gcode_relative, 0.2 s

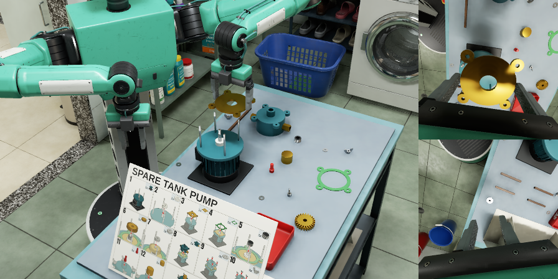R 539 -102 259, 0 0 -100, 38 93 0, 42. L 485 218 282, 0 1 -100, 82 57 0, 104. Base. Camera 1650 -279 1123, -74 27 -61, 37 93 -4

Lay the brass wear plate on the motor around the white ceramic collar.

T1 G91 G1 X0.2 Y-1.0 Z-0.2
T2 G91 G1 X3.9 Y-29.0 Z-12.1 A0.2 B0.2 C1.4 S94.0
